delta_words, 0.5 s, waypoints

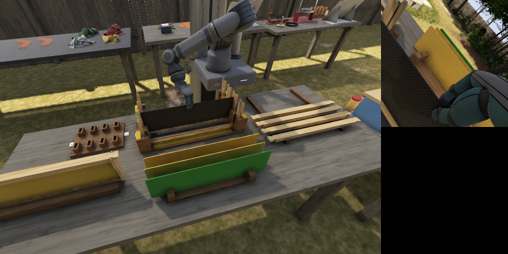R -21 467 630, 6 99 -9, 45 -11 -88, 0, tips 13 34 105, 16 46 105, 3 43 105. Base. Camera 613, -2 69 72, 100 3 0

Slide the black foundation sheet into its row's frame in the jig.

R down 2 open 4t500497500i500504500m500504500 B500500500
